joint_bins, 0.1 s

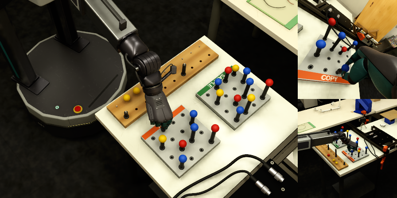R joints 18 81 176 -13 -46 23, 766 -248 86, 0 1 -100, 82 -57 0, 5, tips 15 30 122, 15 66 123, 7 33 70, -8 29 64, -17 31 56. Torso joints 628. Base. Camera 1088 -784 1239, -31 43 -85, 82 57 -1

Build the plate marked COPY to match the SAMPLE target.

128 127 128 128 129 128 0 128 128 128 128 128 128 128 128 128 128 128 128 128 128 128 128 128 128 128
